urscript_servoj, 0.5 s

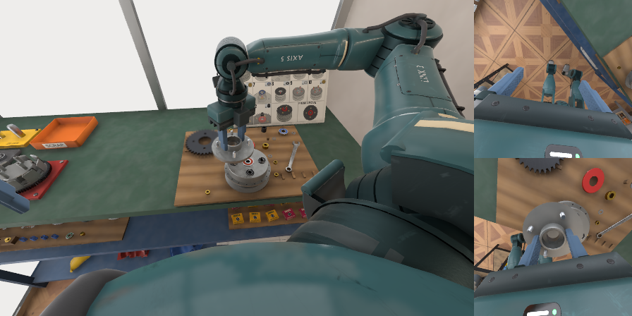R joints 113 63 -110 119 -81 86 -128, 392 -268 161, 0 0 -100, 3 -100 0, 49. L joints 106 48 -82 116 -71 103 -109, 378 177 261, 0 0 -100, 0 -100 0, 110. Torso joints 406. Base. Head -38 47. Camera 93 -49 484, 54 -42 -73, -61 -79 0
servoj([1.9710, 1.1024, -1.9130, 2.0698, -1.4059, 1.4995, -2.2425]) # right
rq_move(141) # right
servoj([1.8453, 0.8334, -1.4230, 2.0167, -1.2446, 1.8003, -1.9046]) # left
rq_move(0) # left
set_torso([0.406])
set_base([0.000, 0.000, 0.0000])
set_head([-0.6620, 0.8136])

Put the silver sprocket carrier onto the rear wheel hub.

servoj([1.9352, 1.2627, -1.9451, 2.1608, -1.4936, 1.4899, -2.2981]) # right
rq_move(164) # right
servoj([1.8459, 0.8335, -1.4230, 2.0186, -1.2449, 1.8004, -1.9030]) # left
set_head([-0.6593, 0.8132])
